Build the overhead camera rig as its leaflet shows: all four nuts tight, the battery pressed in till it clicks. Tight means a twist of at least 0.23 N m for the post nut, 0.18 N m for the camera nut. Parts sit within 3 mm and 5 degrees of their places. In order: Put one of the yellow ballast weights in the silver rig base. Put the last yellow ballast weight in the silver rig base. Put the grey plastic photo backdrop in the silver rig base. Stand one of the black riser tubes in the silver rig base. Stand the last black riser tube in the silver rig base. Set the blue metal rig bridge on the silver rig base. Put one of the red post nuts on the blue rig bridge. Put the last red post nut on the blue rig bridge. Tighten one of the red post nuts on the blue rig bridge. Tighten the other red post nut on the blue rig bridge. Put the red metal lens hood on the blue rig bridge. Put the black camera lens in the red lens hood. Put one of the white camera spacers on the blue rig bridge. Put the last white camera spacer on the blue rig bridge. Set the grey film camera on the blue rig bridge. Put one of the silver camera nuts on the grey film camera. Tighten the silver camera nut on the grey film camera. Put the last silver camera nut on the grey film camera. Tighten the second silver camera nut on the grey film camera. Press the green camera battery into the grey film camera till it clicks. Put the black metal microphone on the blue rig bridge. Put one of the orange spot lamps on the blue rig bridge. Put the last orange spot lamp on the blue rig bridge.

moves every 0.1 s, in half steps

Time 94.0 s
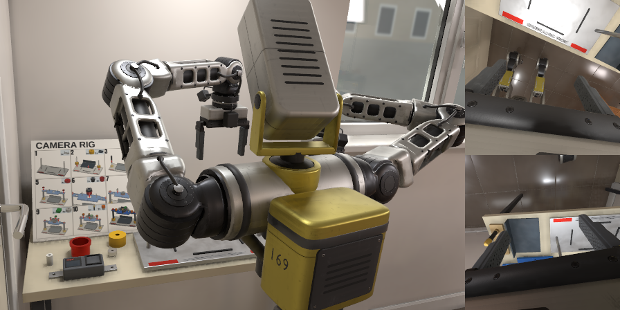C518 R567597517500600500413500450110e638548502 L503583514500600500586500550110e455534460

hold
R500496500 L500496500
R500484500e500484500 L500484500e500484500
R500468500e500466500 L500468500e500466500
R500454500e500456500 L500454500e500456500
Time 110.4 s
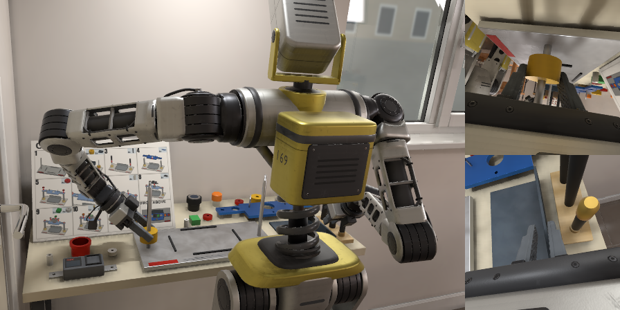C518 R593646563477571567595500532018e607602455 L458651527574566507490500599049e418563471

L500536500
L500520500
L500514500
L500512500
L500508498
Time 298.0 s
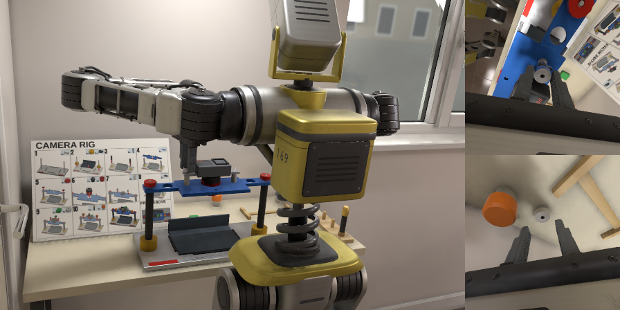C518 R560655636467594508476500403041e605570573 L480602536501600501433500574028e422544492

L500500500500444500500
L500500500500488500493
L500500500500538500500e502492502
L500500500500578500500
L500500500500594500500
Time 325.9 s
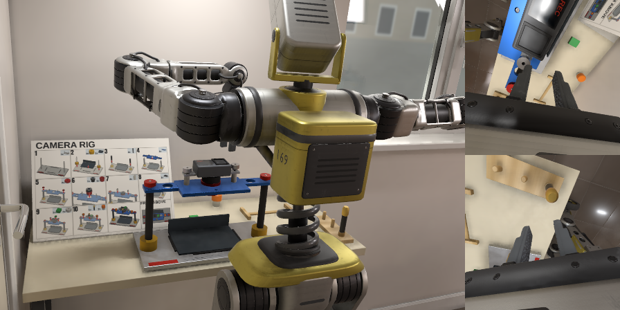C518 R599627568498600498576500435036e660547540 L509591553499600500443499582034e444536521

R569530514506494494500 L540530458500494498500
R543518510504498496500 L523522475
R516506505 L509510489
hold
L500500500
hold
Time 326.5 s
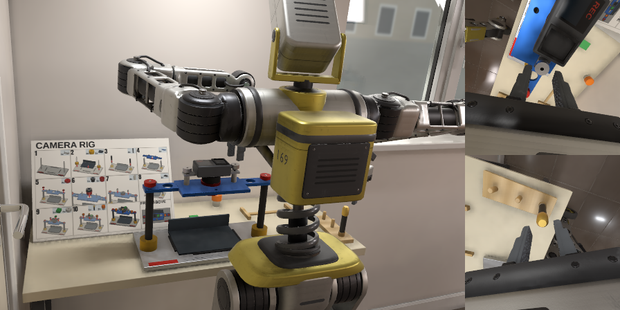C518 R606630569500600500577500437036e663549533 L513594548500600500442500581034e446538522

R500500500 L500508502
L502522502
L504530502
L502530500
L500520500
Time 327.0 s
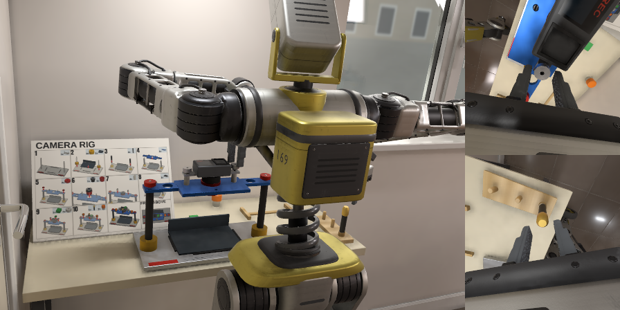C518 R606630569500600500577500437036e663549533 L514600549500600500442500581034e446541523

L500508500
L500502500
hold
L500500500500500502482
hold
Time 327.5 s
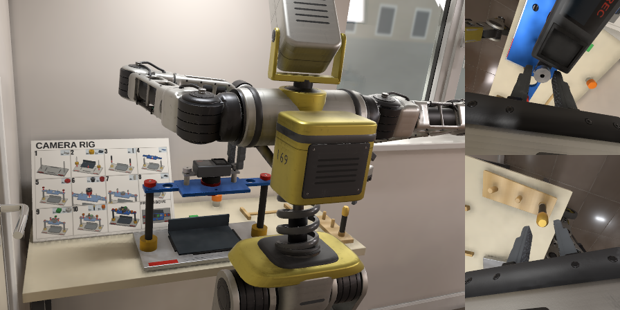C518 R606630569500600500577500437036e663549533 L514601549500600500442500581025e446542523

L500500500500500500500
hold
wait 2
L500500500500546500505
L500500500500592500500
L500500500500606500500
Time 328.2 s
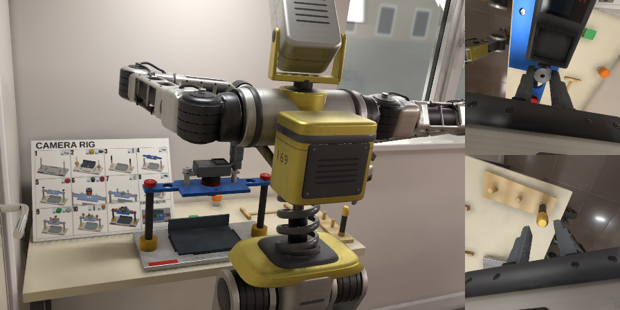C518 R606630569500600500577500437036e663549533 L514601549500600500472500596025e446542523

L500500500500600500500e500500500
L500500500498562500500
L500500502500516500515
L500500502500464500503
L498500496500424500500
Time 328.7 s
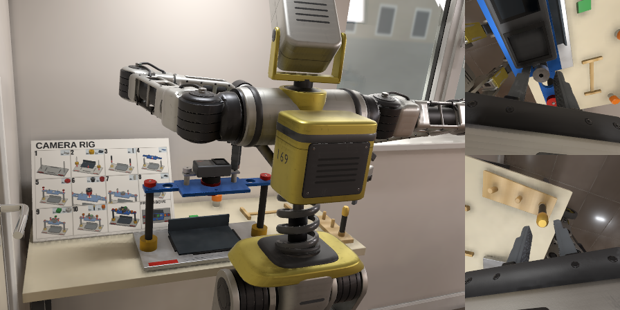C518 R606630569500600500577500437036e663549533 L514601549500600500515500599037e446542523

L500500498500406500500
L500500500500404500500e502490500
L500500502500404500500
L500500500500410500500
L500500500500444500500
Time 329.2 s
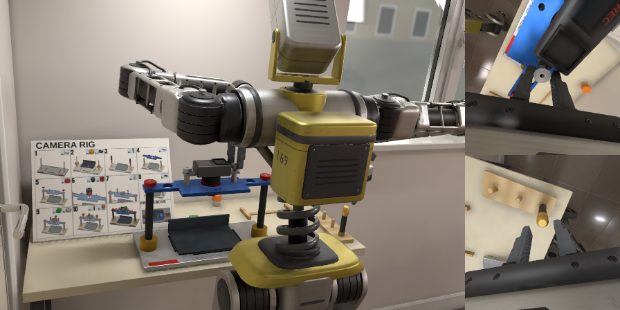C518 R606630569500600500577500437036e663549533 L513601549500600500427500569028e446541523

L500500500500488500493
L500500500500538500500
L500500502500578500500
L500500502500594500500
L500500502500596500496
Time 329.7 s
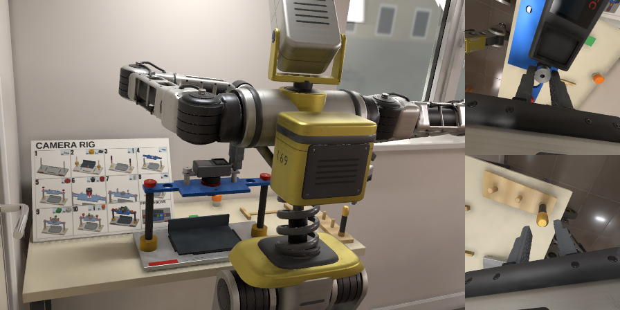C518 R606630569500600500577500437036e663549533 L514601549500600500460500592024e446542523

L500500502500596500500
L500500502500588500500
L500500502500556500500
L500500502500512500514
L500500502500462500504e500492500
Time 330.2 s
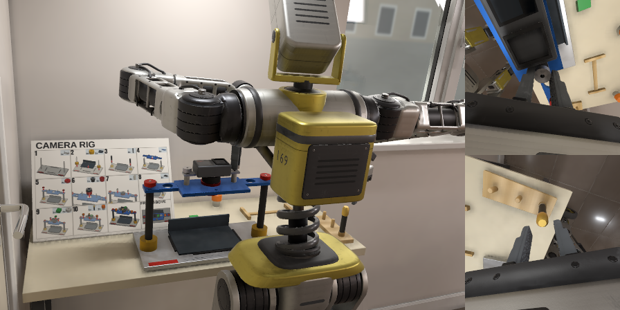C518 R606630569500600500577500437036e663549533 L514601549500600500519500598029e446543523

L500500500500422500500
L500500498500406500500
L500500500500404500500
L500500500500404500500
L500500500500412500500
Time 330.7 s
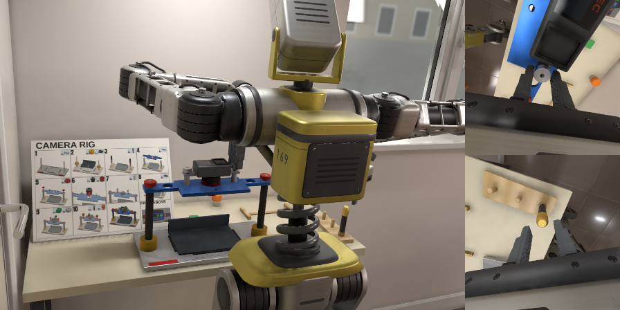C518 R606630569500600500577500437036e663549533 L514601549500600500440500580028e446542523

L500500500500446500500
L500500500500488500493
L500500500500538500500
L500500500500576500500
L500500500500592500500e500496500
